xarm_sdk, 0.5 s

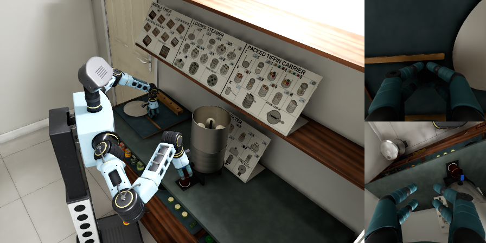R 383 -310 333, 29 0 -96, 1 100 0, 30, tips 19 -23 131, 19 23 131, -19 23 131, -19 -23 131. L 456 516 36, 0 0 -100, -25 97 0, 4, tips 20 10 128, 19 -10 130, -19 -13 130, -19 15 131. Base. Camera 33 -1117 1317, 29 73 -62, 94 -34 5
right.set_servo_cartesian([382.6, -310.0, 333.1, -179.8, 17.1, 179.7])
right.set_gripper_position(230)
right.move_thumb(18.7, -23.0, 130.9)
right.move_index(18.6, 23.4, 131.2)
right.move_middle(-18.6, 22.9, 131.1)
right.move_ring(-18.6, -23.3, 131.1)
left.set_servo_cartesian([455.8, 515.9, 35.9, -179.9, -0.1, -165.5])
left.set_gripper_position(27)
left.move_thumb(19.8, 9.7, 128.4)
left.move_index(18.6, -10.1, 129.9)
left.move_middle(-18.6, -12.7, 130.1)
left.move_ring(-18.6, 14.8, 130.6)
base.move(0.0, 0.0, 0.0)

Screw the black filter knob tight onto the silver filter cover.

right.set_servo_cartesian([382.5, -310.0, 333.0, -179.8, 17.1, 179.7])
right.set_gripper_position(229)
right.move_thumb(18.2, -23.6, 130.8)
right.move_index(18.6, 24.0, 131.0)
right.move_middle(-18.6, 22.8, 131.1)
right.move_ring(-18.6, -23.4, 131.2)
left.set_servo_cartesian([449.3, 525.9, 82.1, -180.0, -0.1, -161.5])
left.set_gripper_position(0)
left.move_thumb(18.9, -0.4, 123.6)
left.move_index(18.6, 11.1, 118.6)
left.move_middle(-18.6, 9.0, 118.7)
left.move_ring(-18.6, -8.1, 119.7)
base.move(0.0, -0.1, 0.0)
